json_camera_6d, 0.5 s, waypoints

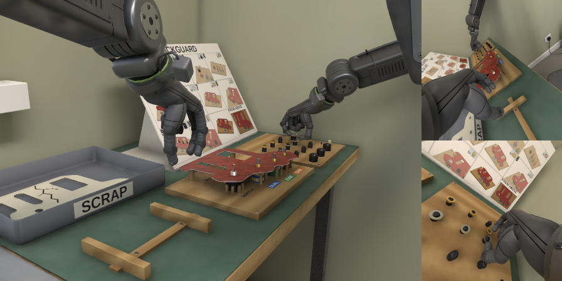R 224 -5 1007, -6 95 31, -67 -26 69, 14, tips 14 20 90, 14 58 91, 5 36 62, -8 34 55, -18 33 50. L -39 18 556, -1 97 26, -52 22 -82, 40, tips 13 -13 104, 20 -66 105, 6 -65 105, -8 -34 56, -18 -33 50. Base. Camera 273, 1 -96 -26
{"right": {"position": [0.224, -0.005, 1.007], "rotation": [-0.736, 0.171, -0.655, -0.674, -0.265, 0.689], "gripper": 0.014, "thumb": [0.014, 0.020, 0.090], "index": [0.014, 0.058, 0.091], "middle": [0.005, 0.036, 0.062], "ring": [-0.008, 0.034, 0.055], "little": [-0.018, 0.033, 0.050]}, "left": {"position": [-0.039, 0.018, 0.556], "rotation": [0.853, 0.141, -0.502, -0.521, 0.220, -0.825], "gripper": 0.040, "thumb": [0.013, -0.013, 0.104], "index": [0.020, -0.066, 0.105], "middle": [0.006, -0.065, 0.105], "ring": [-0.008, -0.034, 0.056], "little": [-0.018, -0.033, 0.050]}, "base": [0.000, 0.000, 0.000]}

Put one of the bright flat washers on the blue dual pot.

{"right": {"position": [0.225, 0.003, 1.009], "rotation": [-0.736, 0.171, -0.655, -0.674, -0.265, 0.689], "gripper": 0.014, "thumb": [0.014, 0.020, 0.090], "index": [0.014, 0.059, 0.091], "middle": [0.005, 0.036, 0.063], "ring": [-0.008, 0.034, 0.055], "little": [-0.018, 0.033, 0.050]}, "left": {"position": [-0.039, 0.018, 0.556], "rotation": [0.852, 0.142, -0.503, -0.523, 0.221, -0.823], "gripper": 0.039, "thumb": [0.013, -0.013, 0.104], "index": [0.020, -0.065, 0.105], "middle": [0.005, -0.066, 0.105], "ring": [-0.009, -0.034, 0.056], "little": [-0.017, -0.033, 0.050]}, "base": [0.000, 0.000, 0.000]}
